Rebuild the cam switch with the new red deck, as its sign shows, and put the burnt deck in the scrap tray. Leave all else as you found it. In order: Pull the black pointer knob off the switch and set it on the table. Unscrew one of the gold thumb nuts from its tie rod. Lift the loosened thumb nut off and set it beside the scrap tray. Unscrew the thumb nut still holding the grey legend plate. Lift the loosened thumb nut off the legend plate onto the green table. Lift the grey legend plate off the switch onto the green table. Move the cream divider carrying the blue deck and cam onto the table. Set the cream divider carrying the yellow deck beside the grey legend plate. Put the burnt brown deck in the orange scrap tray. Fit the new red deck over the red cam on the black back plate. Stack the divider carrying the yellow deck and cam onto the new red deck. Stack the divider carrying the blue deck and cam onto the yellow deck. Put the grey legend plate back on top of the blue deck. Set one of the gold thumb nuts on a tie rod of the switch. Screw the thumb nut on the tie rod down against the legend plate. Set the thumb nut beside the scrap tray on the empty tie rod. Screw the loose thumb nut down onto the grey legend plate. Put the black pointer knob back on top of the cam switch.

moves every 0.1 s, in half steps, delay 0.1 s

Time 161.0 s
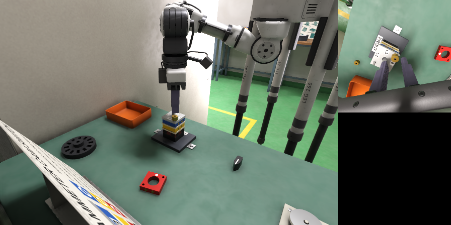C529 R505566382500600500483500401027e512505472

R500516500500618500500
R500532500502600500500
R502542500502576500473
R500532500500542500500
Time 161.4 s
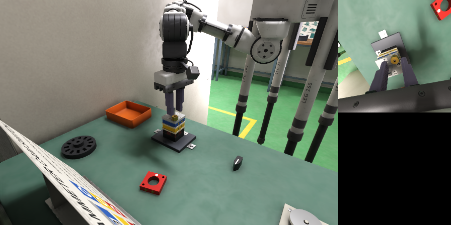C529 R505571382500600501418500443027e512504471

hold
R500500500500502500500
hold
hold
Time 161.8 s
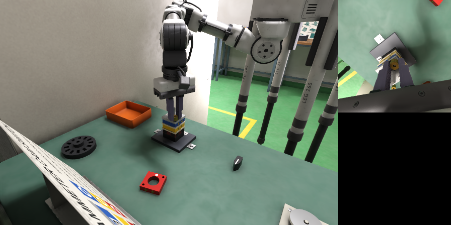C529 R505574382500600500412500453017e512504471

R500500500500492500500
R500498500500450500500e493520502
R500498500498404500500
R500496500498382500500
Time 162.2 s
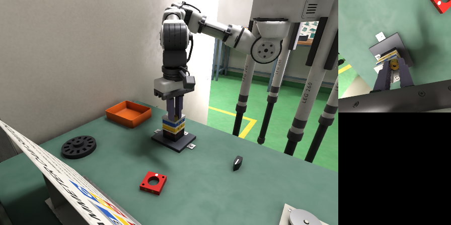C529 R505574382500600500426500433017e511506472

R500496500498378500500
R500494500500378500500
R500494500500378500500
R500494500498378500500
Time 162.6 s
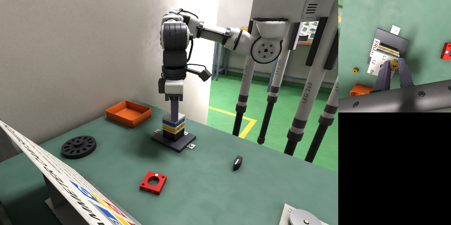C529 R505574382500600500517500401017e509514472

R500494500498378500500e494530501
R500494500500378498500
R500494500500378498500
R500494500498378500500
